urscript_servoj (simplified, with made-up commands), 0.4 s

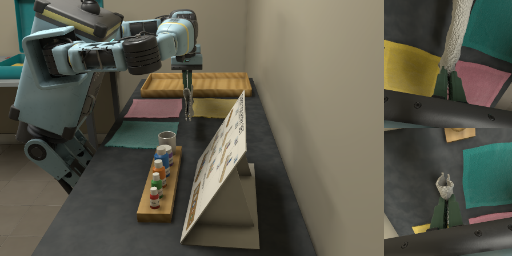R joints 122 34 -89 108 -82 93 -16, 459 -131 216, -1 0 -100, -100 1 1, 4. L joints 114 23 -79 104 92 -100 -10, 456 61 216, 1 0 -100, -100 1 -1, 4. Torso joints 431. Base. Camera 504 -1434 624, -2 92 -40, 100 1 -2
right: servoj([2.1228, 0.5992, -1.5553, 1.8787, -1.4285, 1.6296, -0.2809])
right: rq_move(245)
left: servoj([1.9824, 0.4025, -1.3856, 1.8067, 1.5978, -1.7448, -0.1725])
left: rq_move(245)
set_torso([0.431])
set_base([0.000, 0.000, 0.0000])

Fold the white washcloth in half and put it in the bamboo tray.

right: servoj([2.1235, 0.5987, -1.5555, 1.8793, -1.4288, 1.6306, -0.2792])
right: rq_move(248)
left: servoj([1.9826, 0.4036, -1.3855, 1.8083, 1.5976, -1.7454, -0.1715])
left: rq_move(251)
set_base([-0.011, 0.041, 0.0063])
